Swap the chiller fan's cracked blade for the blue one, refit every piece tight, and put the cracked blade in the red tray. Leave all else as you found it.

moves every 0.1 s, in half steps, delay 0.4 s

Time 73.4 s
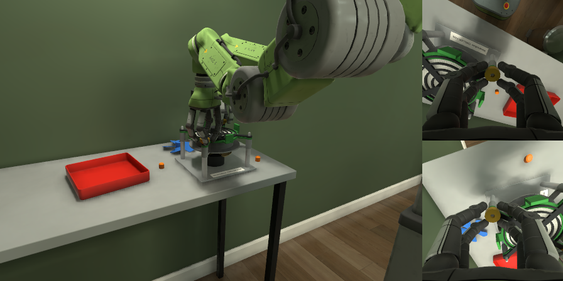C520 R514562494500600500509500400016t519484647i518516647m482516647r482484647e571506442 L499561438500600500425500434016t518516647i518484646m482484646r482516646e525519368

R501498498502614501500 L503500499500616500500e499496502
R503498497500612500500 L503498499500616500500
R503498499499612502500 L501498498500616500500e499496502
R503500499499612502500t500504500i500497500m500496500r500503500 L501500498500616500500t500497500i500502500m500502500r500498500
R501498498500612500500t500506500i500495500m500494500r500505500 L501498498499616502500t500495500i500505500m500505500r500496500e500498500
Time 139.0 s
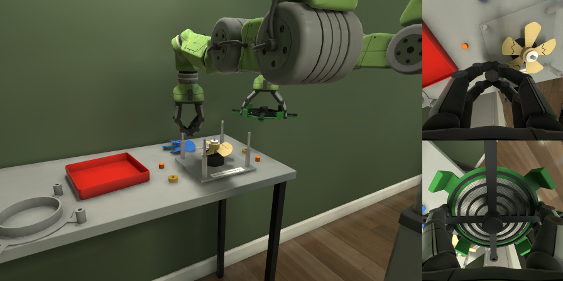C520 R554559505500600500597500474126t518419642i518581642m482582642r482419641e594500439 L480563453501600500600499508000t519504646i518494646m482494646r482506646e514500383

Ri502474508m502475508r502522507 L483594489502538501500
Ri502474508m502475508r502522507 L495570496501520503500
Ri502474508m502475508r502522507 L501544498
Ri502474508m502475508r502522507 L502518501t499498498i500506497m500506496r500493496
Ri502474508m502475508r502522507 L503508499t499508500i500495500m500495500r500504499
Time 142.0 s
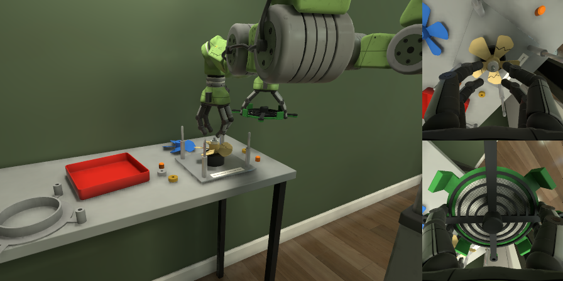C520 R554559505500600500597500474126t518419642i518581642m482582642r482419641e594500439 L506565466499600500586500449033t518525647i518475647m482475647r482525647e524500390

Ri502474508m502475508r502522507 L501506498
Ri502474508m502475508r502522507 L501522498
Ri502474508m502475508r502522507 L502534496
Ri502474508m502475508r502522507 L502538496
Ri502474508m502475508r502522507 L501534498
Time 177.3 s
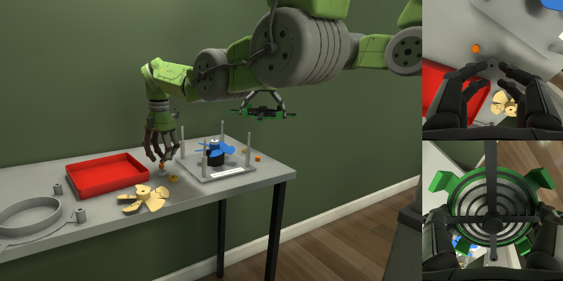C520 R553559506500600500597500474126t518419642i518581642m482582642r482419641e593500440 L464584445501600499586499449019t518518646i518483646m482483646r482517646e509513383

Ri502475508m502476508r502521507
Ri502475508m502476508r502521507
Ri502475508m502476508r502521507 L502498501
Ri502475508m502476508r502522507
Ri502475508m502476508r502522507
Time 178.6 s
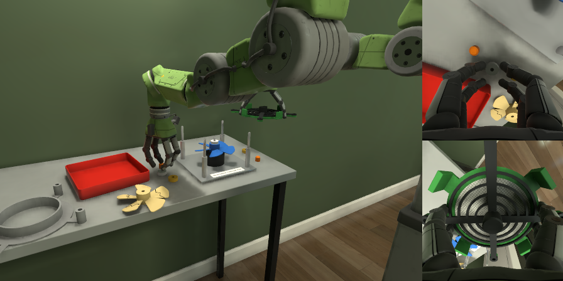C520 R553559506500600500597500474126t518419642i518581642m482582642r482419641e593500440 L465586445500600500586500449023t518519646i518481647m482480647r482520647e509513383

Ri502475508m502476508r502522507 L501506498
Ri502475508m502476508r502522507 L501502498t500495500i500505500m500505500r500495500
Ri502475508m502476508r502521507 Lt500495500i500505500m500505500r500495500
Ri502475508m502476508r502521507 Lt500495500i500505500m500505500r500495500
Ri502475508m502476508r502521507 Lt500495500i500505500m500505500r500495500
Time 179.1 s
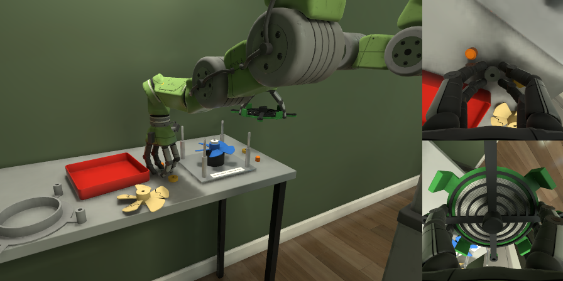C520 R553559506500600500597500474126t518419642i518581642m482582642r482419641e593500440 L464592445500600500586500449016t518516646i518484647m482484647r482516647e509515383

Ri502475508m502476508r502522507 Lt500495500i500505500m500505500r500495500
Ri502475508m502476508r502522507 Lt500495500i500505500m500506500r500495500
Ri502475508m502476508r502521507 Lt500495500i500501500m500507500r500499500
Ri502475508m502476508r502521507 Lt500498499i500503499m500504498r500497499
Ri502475508m502476508r502521507 Lt500494497i500509496m500509495r500491496
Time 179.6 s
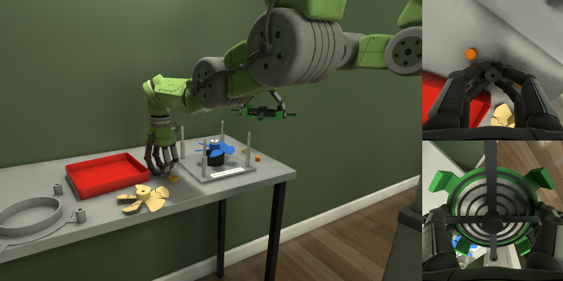C520 R553559506500600500597500474126t518419642i518581642m482582642r482419641e593500440 L464592445500600500586500449004t519509647i518490647m482489647r482511647e509515383

Ri502475508m502476508r502522507 Lt500490495i500515494m500514493r500485494
Ri502475508m502476508r502522507 Lt499489495i500516493m500516493r500484493
Ri502475508m502476508r502521507 L502498496
Ri502475508m502476508r502521507
Ri502475508m502476508r502521507 Lt499492496
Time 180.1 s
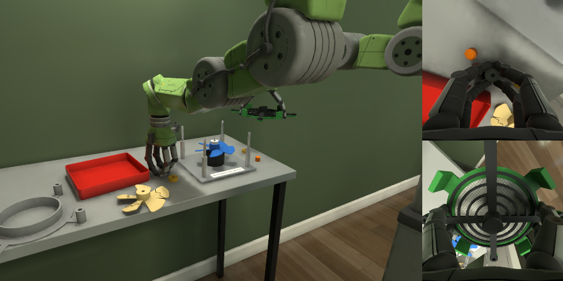C520 R553559506500600500597500474126t518419642i518581642m482582642r482419641e593500440 L464592445500600500586500449000t519506646i518493646m482493646r482508646e509515383

Ri502475508m502476508r502522507
Ri502475508m502476508r502522507
Ri502475508m502476508r502521507 L501490498
Ri502475508m502476508r502521507 L501472498
Ri502475508m502476508r502521507e498498504 L504448500501494498500e501492498
Ri502475508m502476508r502522507 L512424503500484500500
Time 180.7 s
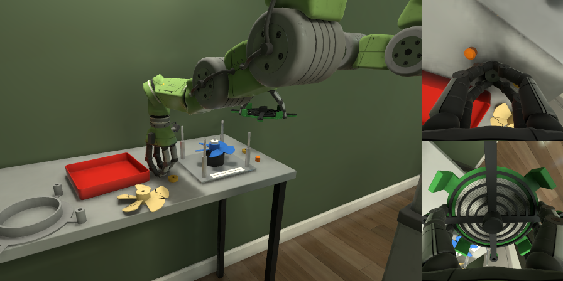C520 R553559506500600500597500474126t518419642i518581642m482582642r482419641e593500440 L465592445500600500586500449000t519504646i518495646m482494646r482507646e509515383

Rt499520506i502475508m502476508r502522507 L524414510500468500500
Ri502475508m502476508r502521507 L546414521500446500500
Ri502475508m502476508r502521507 L565428531498432499500
Ri502475508m502476508r502521507 L582446538498426499500
Ri502475508m502476508r502521507 L590462543501426498500
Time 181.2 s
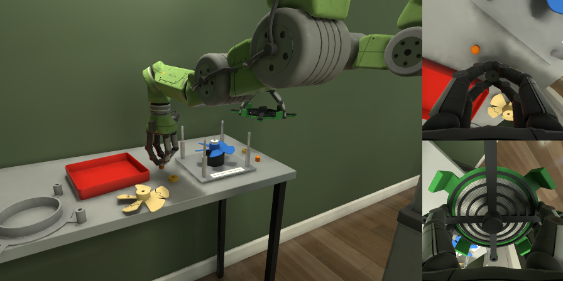C520 R553559506500600500597500474126t518419642i518581642m482582642r482419641e593500440 L467578446500600500591501459000t519504646i518495646m482494646r482507646e511512382

Ri502474508m502476508r502521507 L594478545501424498500
Ri502474508m502476508r502521507 L594486545501426498500
Ri502474508m502476508r502521507 L594494545500434500500
Ri502475508m502476508r502521507 L585496541500448500500
Ri502475508m502476508r502521507 L568498530501468498500
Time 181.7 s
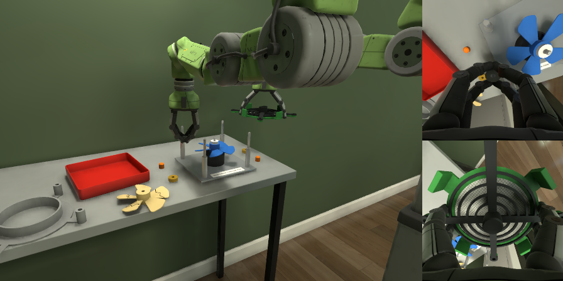C520 R553559506500600500597500474126t518420642i518581642m482582642r482419641e593500440 L487566456500600500598500521000t519504646i518495646m482494646r482507646e518503385

Ri502474508m502476508r502521507 L543498517501486498500
Ri502474508m502476508r502521507 L519500506
Ri502474508m502476508r502521507 L504498500
Ri502474508m502476508r502521507
Ri502474508m502476508r502521507
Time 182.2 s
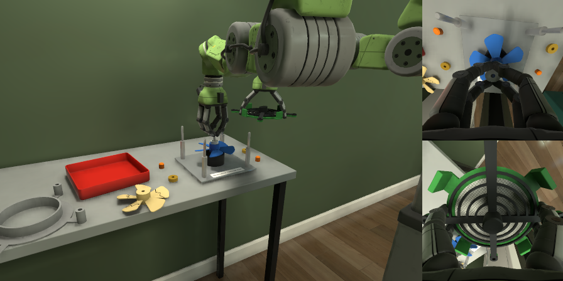C520 R553559506500600500597500474126t518420642i518581642m482582642r482419641e593500440 L506565465500600500583500556000t519504646i518495646m482494646r482507646e524499390

Ri502474508m502476508r502521507
Ri502474508m502476508r502521507
Ri502474508m502476508r502521507 L499502497
Ri502474508m502476508r502521507 L499504497
Ri502474508m502476508r502521507 L499506497
Ri502474508m502476508r502521507 L500504496
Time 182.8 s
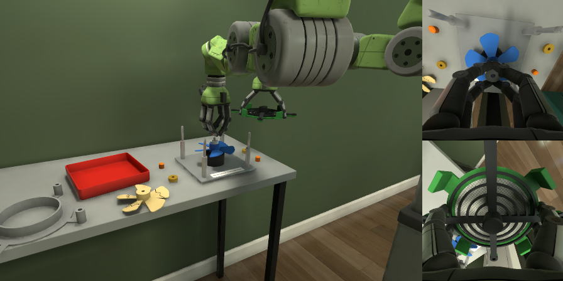C520 R553559506500600500597500474126t518420642i518581642m482582642r482419641e593500440 L506565466500600500583500556000t519504646i518495646m482494646r482507646e524499390

Ri502474508m502476508r502521507 L500506496
Ri502474508m502476508r502521507 L499506497
Ri502474508m502476508r502521507 L501508498
Ri502474508m502476508r502521507 L501508498
Ri502474508m502476508r502521507 L502508496
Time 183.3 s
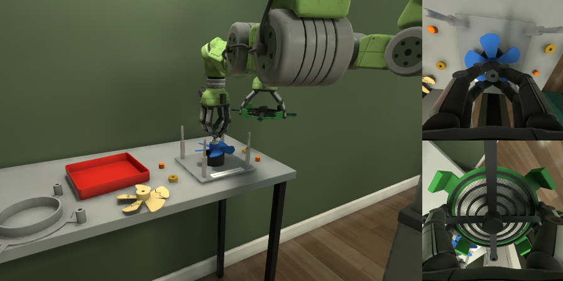C520 R553559506500600500597500474126t518420642i518581642m482582642r482419641e593500440 L506566466500600500583500556000t519504646i518495646m482494646r482507646e524500390

Ri502474508m502476508r502521507 L501506498
Ri502474508m502476508r502521507 L501504498
Ri502474508m502476508r502521507
Ri502474508m502476508r502521507
Ri502474508m502476508r502521507
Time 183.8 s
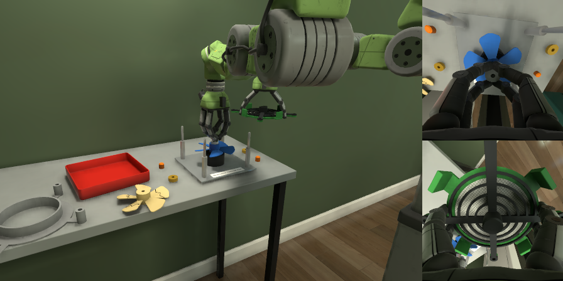C520 R553559506500600500597500474126t518420642i518581642m482582642r482419641e593500440 L506569466500600500583500556000t519504646i518495646m482495646r482507646e524500390

Ri502474508m502476508r502521507 L501500498500504500500
Ri502474508m502476508r502521507 L501502498500540500500
Ri502474508m502476508r502521507 L501502498500582500500
Ri502474508m502476508r502521507 L502500496500606500500
Ri502474508m502476508r502521507 L502502496500612500500
Ri502474508m502476508r502521507 L502502496500616500500
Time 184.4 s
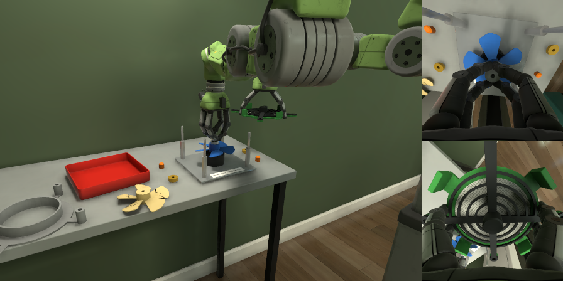C520 R553559506500600500597500474126t518420642i518581642m482582642r482419641e593500440 L506569466500600500585500553000t519504646i518495646m482495646r482507646e524501391

Ri502474508m502476508r502521507 L502500496500616500500
Ri502474508m502476508r502521507 L502502496500614500500
Ri502474508m502476508r502521507 L502502496500614500500
Ri502474508m502476508r502521507 L502502496500612500500
Ri502474508m502476508r502521507 L502502496500614500500
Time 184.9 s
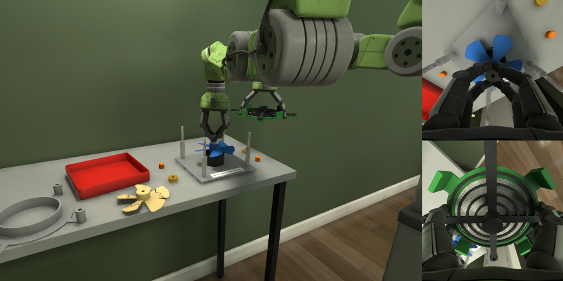C520 R553559506500600500597500474126t518420642i518581642m482582642r482419641e593500440 L506569466500600500593500463000t519504646i518494646m482495646r482507646e524504390

Ri502474508m502476508r502521507 L500502496498614499500
Ri502474508m502476508r502521507 L500502496498612499500
Ri502474508m502476508r502521507 L500502496500612500500
Ri502474508m502476508r502521507 L500502496500614500500
Ri502474508m502476508r502521507 L500500496500614500500
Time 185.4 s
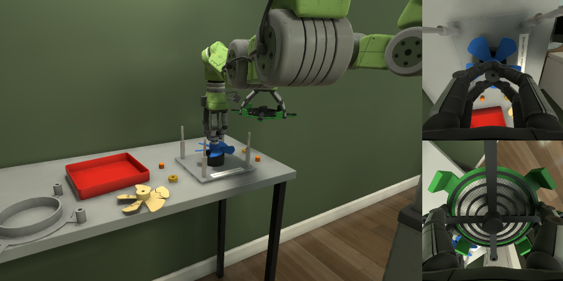C520 R553559506500600500597500474126t518420642i518581642m482582642r482419641e593500440 L506569466500600500519501402000t519504646i518494646m482495646r482507646e524508390

Ri502474508m502476508r502521507 L500502496500614500500
Ri502474508m502476508r502521507 L499502497500614500500
Ri502474508m502476508r502521507 L499500497500614500500
Ri502474508m502476508r502521507 L499500497500612500500
Ri502474508m502476508r502521507 L499502497500614500500
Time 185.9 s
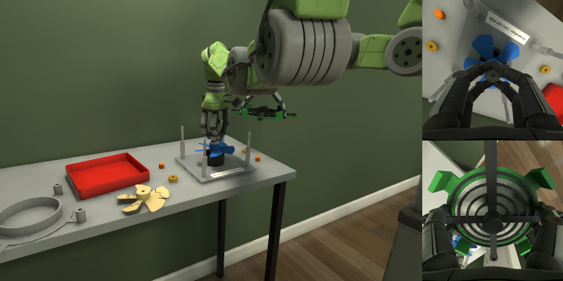C520 R553559506500600500597500474126t518420642i518581642m482582642r482419641e593500440 L506569466500600500428500431000t519504646i518495646m482495646r482507646e524511390

Ri502474508m502476508r502521507 L499502497499614502500
Ri502474508m502476508r502521507 L499500497499614502500
Ri502474508m502476508r502521507 L499502497500612500500
Ri502474508m502476508r502521507 L499502497500614500500
Ri502474508m502476508r502521507 L499500497500614500500
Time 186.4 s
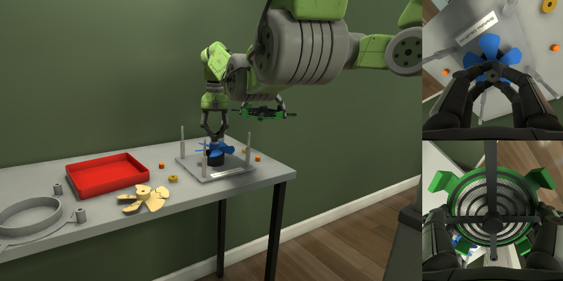C520 R553559506500600500597500474126t518420642i518581642m482582642r482419641e593500440 L506569466500600500403500524000t519504646i518494646m482495646r482507646e524514391

Ri502474508m502476508r502521507 L499502497500614500500m500512494
Ri502474508m502476508r502521507 L499502497500612500500t499496498i500508496m500507496r500491496
Ri502474508m502476508r502521507 L499502497500608500500t499505500i500498499m500498499r500501499
Ri502474508m502476508r502521507 L501502498500572500500t499511501i500491500m500490500r500508500
Ri502474508m502476508r502521507 L501500498500526500500t499511501i500490501m500489501r500509500
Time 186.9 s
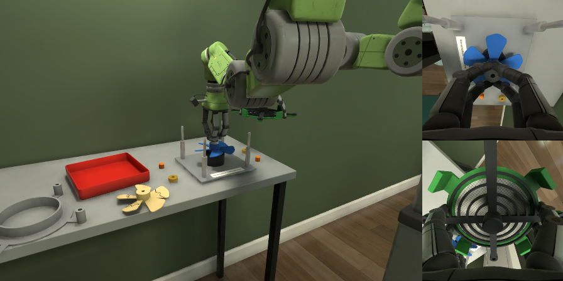C520 R553559506500600500597500474126t518420642i518581642m482582642r482419641e593500440 L506569466500600500468500595000t519504646i518495646m482495646r482507646e524517391

Ri502474508m502476508r502521507 L501500498500466500500t499511501i500489501m500489502r500510501
Ri502474508m502476508r502521507 L499498497502416501500t500507501r500506501
Ri502474508m502476508r502521507 L499498497502388501500t500501500i500498500m500498500r500502500
Ri502474508m502476508r502521507 L500498496500382500500m500501500r500499500
Ri502474508m502476508r502521507 L501496498500382500500
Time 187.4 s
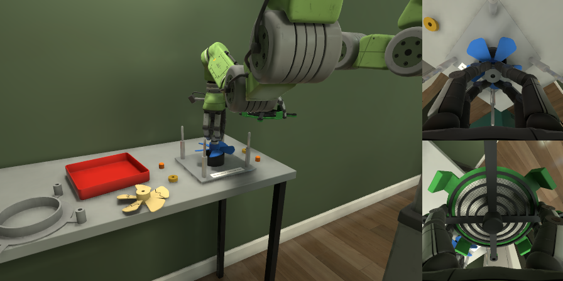C520 R553559506500600500597500474126t518420642i518581642m482582642r482419641e593500440 L506569466500600499526501596011t518514646i518487646m482487646r482513646e523519391

Ri502474508m502476508r502521507 L501498498500382500500i500501500
Ri502474508m502476508r502521507 L501498498500382500500t500499500
Ri502474508m502476508r502521507 L501498498500382500500
Ri502474508m502476508r502521507 L501498498500384500500
Ri502474508m502476508r502521507 L501498498500382500500
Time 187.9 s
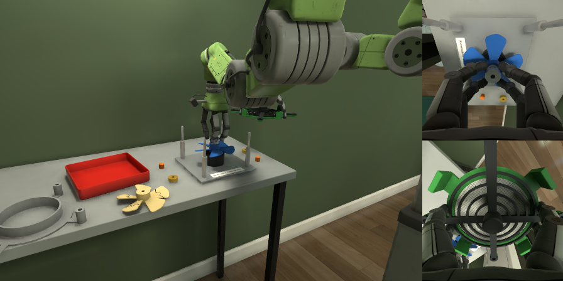C520 R553559506500600500597500474126t518420642i518581642m482582642r482419641e593500440 L506569466500600500427500568018t518517647i518483646m482484647r482516646e524515391

Ri502474508m502476508r502521507 L502498496500382500500
Ri502474508m502476508r502521507 L499498497500384500500
Ri502474508m502476508r502521507 L499500497500384500500
Ri502474508m502476508r502521507 L501498498500382500500
Ri502474508m502476508r502521507 L502498496500382500500
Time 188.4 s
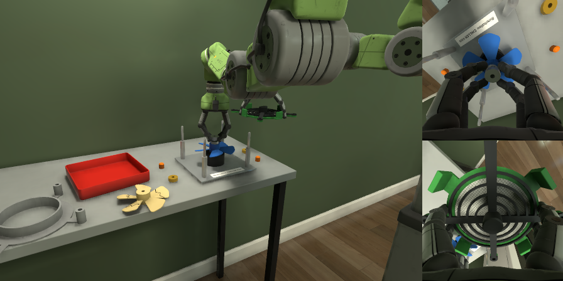C520 R553559506500600500597500474126t518420642i518581642m482582642r482419641e593500440 L506569466500600500402500481016t518516647i518484646m482484647r482516646e524511390

Ri502474508m502476508r502521507 L502498496500384500500
Ri502474508m502476508r502521507 L501500498500382500500
Ri502474508m502476508r502521507 L499500497500382500500
Ri502474508m502476508r502521507 L501498498502382501500
Ri502474508m502476508r502521507 L501498498500382500500
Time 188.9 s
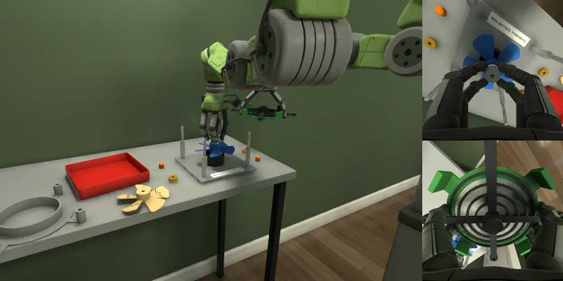C520 R553559506500600500597500474126t518420642i518581642m482582642r482419641e593500440 L506569466500600500466500406016t518516647i518484646m482484647r482516646e524506390

Ri502474508m502476508r502521507 L502498496500384500500
Ri502474508m502476508r502521507 L499498497500384500500
Ri502474508m502476508r502521507 L502498496500382500500
Ri502474508m502476508r502521507 L499498497500382500500
Ri502474508m502476508r502521507 L501498498500382500500
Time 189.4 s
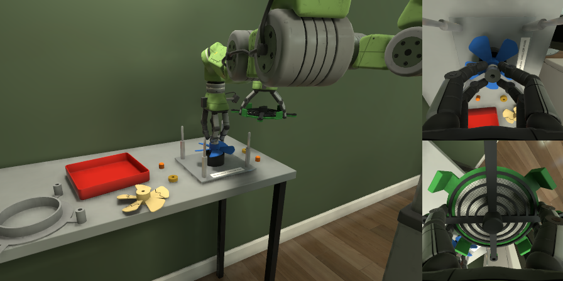C520 R553559506500600500597500474126t518420642i518581642m482582642r482419641e593500440 L506569466500600500564500423016t518516647i518484646m482484647r482516646e524501390

Ri502474508m502476508r502521507 L501498498500384500500t500498500i500502500m500503500r500498500
Ri502474508m502476508r502521507 L501498498500384500500t500495500i500504500m500505500r500495500
Ri502474508m502476508r502521507 L500498496500388500500i500504500m500505500
Ri502474508m502476508r502521507 L500498496499424502500t500495500i500504500m500505500r500495500
Ri502474508m502476508r502521507 L501498498499468502500t500495500i500504500m500506500r500495500
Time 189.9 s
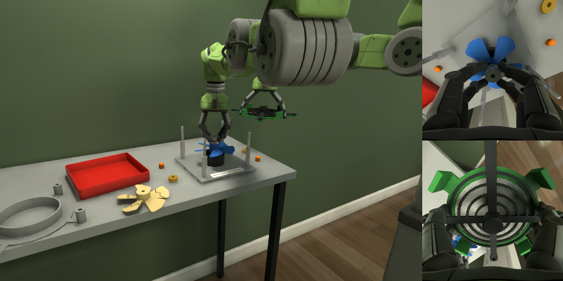C520 R553559506500600500597500474126t518420642i518581642m482582642r482419641e593500440 L506569466500600500599500517016t518516647i518484646m482484647r482516646e523496391

Ri502474508m502476508r502521507 L501498498500494500500t500500499i500505500r500495500
Ri502474508m502476508r502521507 Lt500501500i500499500m500501500r500495500
Ri502474508m502476508r502521507 L499500497500506500500t500499499i500501499m500502499
Ri502474508m502476508r502521507 L501500498500542500500t500494498i500506497m500507497r500494497
Ri502474508m502476508r502521507 L499500497500584500500t500490496i500512495m500513494r500489494
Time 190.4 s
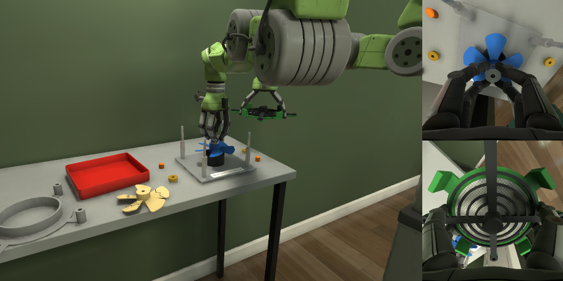C520 R553559506500600500597500474126t518420642i518581642m482582642r482419641e593500440 L506569466500600500568500573006t518510647i518488647m482490647r482510647e524493391

Ri502474508m502476508r502521507 L499500497502610501500t500490496i500515494m500515493r500486493
Ri502474508m502476508r502521507 L499498497502616501500
Ri502474508m502476508r502521507 L501496498500616500500
Ri502474508m502476508r502521507 L501496498500616500500m500510495r500489495
Ri502474508m502476508r502521507 L501496498500618500500
